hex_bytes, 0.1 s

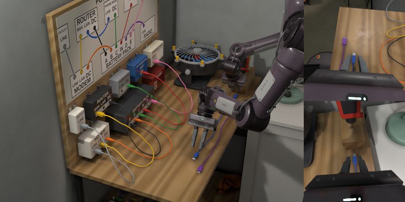R 408 1029 1879, 26 82 51, 89 0 -45, 24. L 173 1029 1405, -26 82 -51, -89 0 45, 24. Base. Camera 1085, 0 50 86, 100 1 0

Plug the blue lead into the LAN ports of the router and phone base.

7D880583A800800800C8C7D97FF83A800800800C8C800800800
